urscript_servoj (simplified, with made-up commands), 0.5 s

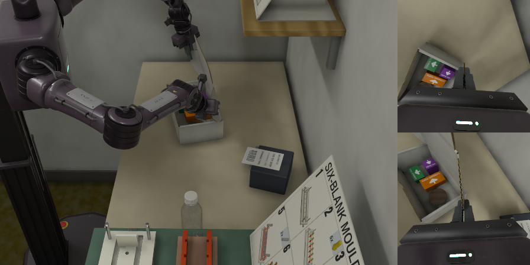R joints 78 46 -95 96 -33 -8 -110, 606 -69 170, 47 51 -72, 84 -52 17, 3. L joints 100 48 -109 80 -70 2 63, 601 314 186, 20 0 -98, 84 51 18, 3. Torso joints 836. Base. Camera 316 -1369 1174, 14 76 -64, 98 -20 -2
right: servoj([1.3697, 0.8033, -1.6533, 1.6813, -0.5817, -0.1432, -1.9139])
right: rq_move(249)
left: servoj([1.7379, 0.8345, -1.8973, 1.3907, -1.2165, 0.0319, 1.0996])
left: rq_move(249)
set_torso([0.836])
set_base([0.000, 0.000, 0.0000])

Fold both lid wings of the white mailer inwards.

right: servoj([1.2920, 0.8283, -1.6456, 1.8053, -0.4668, -0.3935, -1.7993])
right: rq_move(255)
left: servoj([1.7039, 0.9004, -1.8500, 1.5110, -1.2025, -0.0519, 1.3492])
left: rq_move(255)
